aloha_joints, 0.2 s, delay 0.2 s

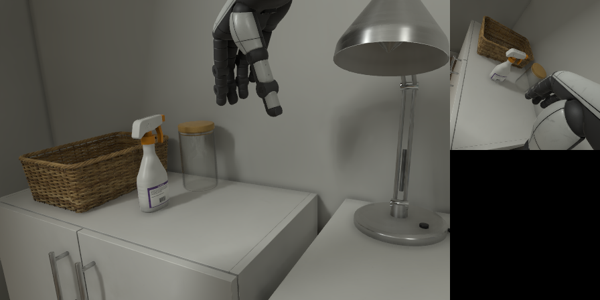R joints 87 5 89 4 109 -138, 218 -453 278, 4 -7 -100, 98 22 2, 136, tips 21 -16 175, 30 148 177, 6 149 178, -18 150 173, -40 147 146. Torso joints 391. Camera -358 -293 342, 95 -20 -24, -22 -97 -6
[1.524, 0.095, 1.552, 0.062, 1.895, -2.407, 1.00, 0.021, -0.016, 0.175, 0.030, 0.148, 0.177, 0.006, 0.149, 0.178, -0.018, 0.150, 0.173, -0.040, 0.147, 0.146, 0.391]

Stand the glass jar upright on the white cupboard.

[1.340, 0.153, 1.461, 0.115, 1.860, -2.438, 1.00, 0.021, -0.015, 0.175, 0.030, 0.148, 0.177, 0.006, 0.149, 0.178, -0.018, 0.150, 0.173, -0.040, 0.147, 0.146, 0.391]
